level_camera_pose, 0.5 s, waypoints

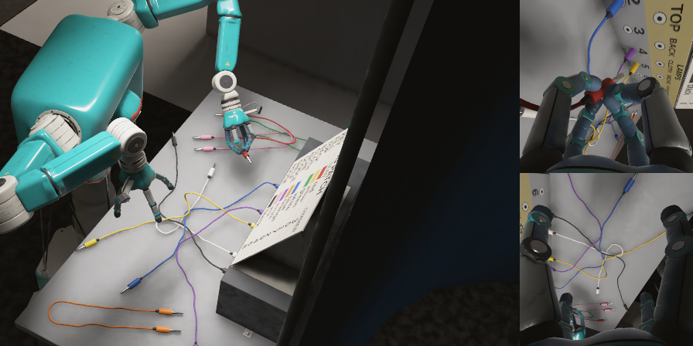R -129 1211 956, 18 98 -3, -56 12 82, 126, tips 0 -73 123, 73 0 123, 0 73 123, -73 0 123. L 130 1376 1315, 37 68 -63, 86 -52 -5, 10, tips 0 8 117, 16 0 122, 0 -16 122, -4 0 116. Base. Camera 1513, 10 74 66, 99 -13 0
R468803489518598497444512582126t500500500i500500500m500500500r500500500 L533844579537568437586448495010t500500500i500500500m500500500r500500500 B500500500

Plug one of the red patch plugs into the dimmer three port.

Rm500499499r501500500 L539853563565567464576447539000t500495497i477500485m500523485r508500494
